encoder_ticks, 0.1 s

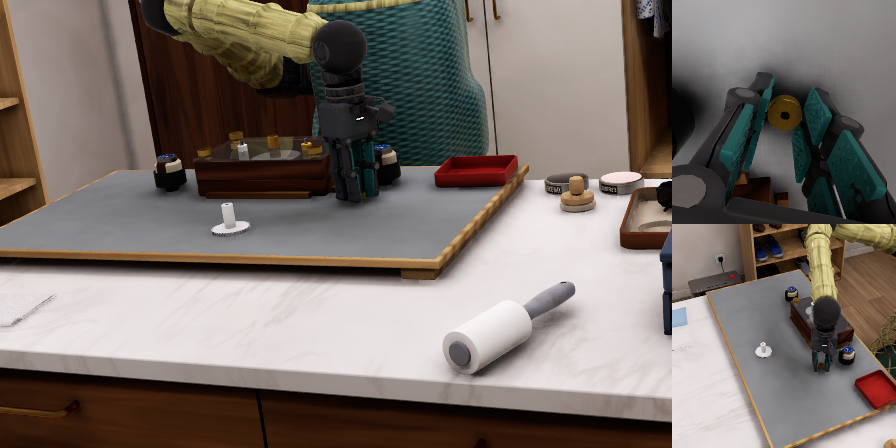R joints 116 8 67 75 -60 -80 2, 816 135 53, 1 0 -100, 84 -54 1, 27. Torso joints 449. Camera 2530 615 540, -91 -28 -29, -25 96 -13
3368,2134,2806,2900,1366,1143,2068,27,449

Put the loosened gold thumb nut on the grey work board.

3367,2134,2806,2902,1364,1144,2066,36,449
